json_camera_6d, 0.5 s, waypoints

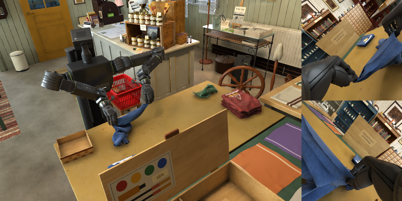R -210 137 1362, 24 93 28, 54 11 -84, 0, tips 14 32 104, 18 43 106, 3 40 106, -10 38 102, -23 40 92. L -22 14 1440, 12 95 30, -17 -27 95, 0, tips 10 -40 102, 18 -39 104, 3 -43 106, -11 -38 102, -23 -40 92. Base. Camera 888, -8 -85 -52
{"right": {"position": [-0.210, 0.137, 1.362], "rotation": [0.808, -0.351, 0.473, 0.537, 0.110, -0.837], "gripper": 0.000, "thumb": [0.014, 0.032, 0.104], "index": [0.018, 0.043, 0.106], "middle": [0.003, 0.040, 0.106], "ring": [-0.010, 0.038, 0.102], "little": [-0.023, 0.040, 0.092]}, "left": {"position": [-0.022, 0.014, 1.440], "rotation": [-0.977, 0.166, -0.132, -0.174, -0.275, 0.946], "gripper": 0.000, "thumb": [0.010, -0.040, 0.102], "index": [0.018, -0.039, 0.104], "middle": [0.003, -0.043, 0.106], "ring": [-0.011, -0.038, 0.102], "little": [-0.023, -0.040, 0.092]}, "base": [0.000, 0.000, 0.000]}

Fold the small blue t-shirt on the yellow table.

{"right": {"position": [-0.226, 0.082, 1.318], "rotation": [0.776, -0.369, 0.512, 0.571, 0.065, -0.818], "gripper": 0.000, "thumb": [0.019, 0.070, 0.079], "index": [0.015, 0.018, 0.092], "middle": [0.005, 0.026, 0.097], "ring": [-0.010, 0.038, 0.102], "little": [-0.023, 0.040, 0.092]}, "left": {"position": [-0.023, -0.012, 1.410], "rotation": [-0.984, 0.148, -0.101, -0.133, -0.232, 0.964], "gripper": 0.000, "thumb": [0.019, -0.074, 0.078], "index": [0.015, -0.019, 0.092], "middle": [0.005, -0.030, 0.099], "ring": [-0.010, -0.039, 0.102], "little": [-0.023, -0.040, 0.092]}, "base": [0.000, 0.000, 0.000]}
